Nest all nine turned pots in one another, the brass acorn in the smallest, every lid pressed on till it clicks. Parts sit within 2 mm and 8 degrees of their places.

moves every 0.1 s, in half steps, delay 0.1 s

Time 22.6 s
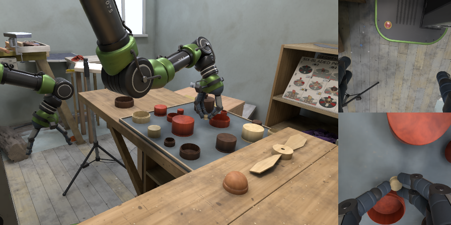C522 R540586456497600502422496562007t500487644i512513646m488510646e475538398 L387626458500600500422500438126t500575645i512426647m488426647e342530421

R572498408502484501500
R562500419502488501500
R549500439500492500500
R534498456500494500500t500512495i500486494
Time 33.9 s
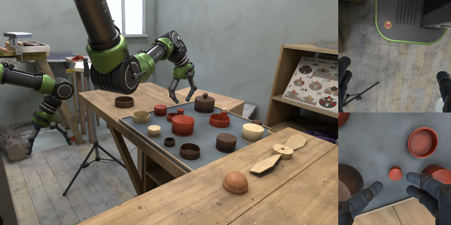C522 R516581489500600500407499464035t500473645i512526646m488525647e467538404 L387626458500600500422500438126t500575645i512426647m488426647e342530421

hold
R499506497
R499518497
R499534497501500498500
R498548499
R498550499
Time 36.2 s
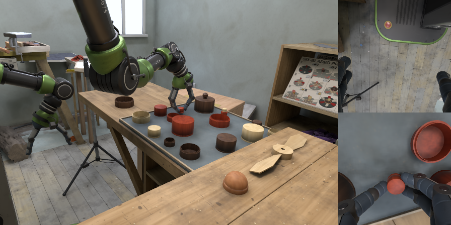C522 R516590489500600500407500464018t500483645i512518647m488517647e467538403 L387626458500600500422500438126t500575645i512426647m488426647e342530421

R569428504499500502500i500487495m500488495
R601446506498500504500
R623470507498500504500t500514495
R633486505498500504500m500487495
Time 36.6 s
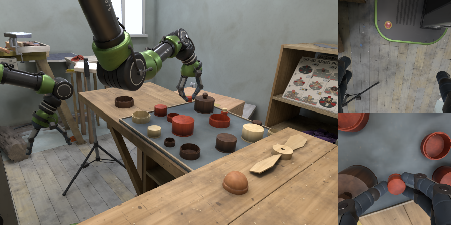C522 R527578490499600500407499464018t500483644i512518646m488517646e472535408 L387626458500600500422500438126t500575645i512426647m488426647e342530421

R634494506t500516494i500486495m500486495
R633498505499500502500t500518492i500484494m500485494
R615512503501500503500t500519492i500483494m500484494
R591528503
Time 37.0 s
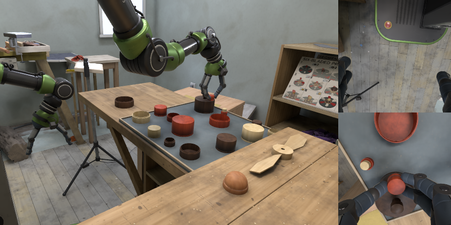C522 R550577491497600498407497464018t500483645i512518646m488517646e486526416 L387626458500600500422500438126t500575645i512426647m488426647e342530421

R557538500
R529536500
R507524499
R500510500
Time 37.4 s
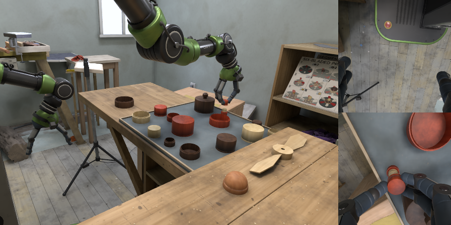C522 R563583492495600498407495464017t500483644i512518647m488517646e494519420 L387626458500600500422500438126t500575645i512426647m488426647e342530421

hold
hold
hold
R499502497
R501504498
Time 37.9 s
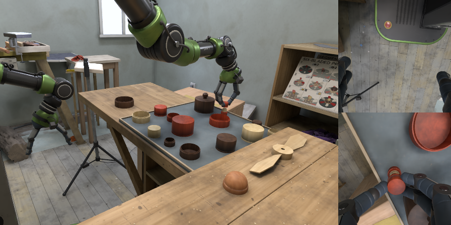C522 R563584492496600499407496464017t500483644i512518647m488517646e494519420 L387626458500600500422500438126t500575645i512426647m488426647e342530421

R502506496499500502500
R501506498
R501506498
R499508497
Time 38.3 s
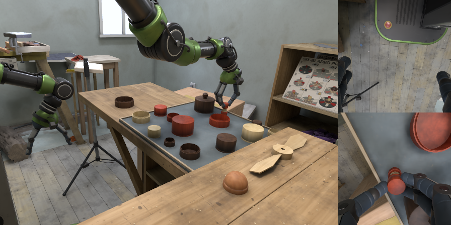C522 R564585492495600499407495464017t500483644i512518647m488517646e495518420 L387626458500600500422500438126t500575645i512426647m488426647e342530421

R499506497
R499506497
R498508499
R498508499
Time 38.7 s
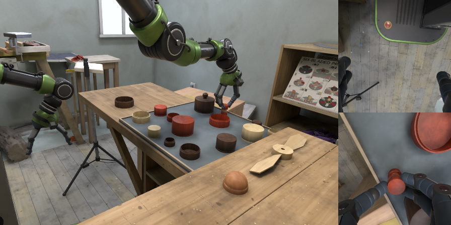C522 R564587492495600498407495464017t500483644i512518647m488517646e495518420 L387626458500600500422500438126t500575645i512426647m488426647e342530421

R498508499
hold
hold
hold
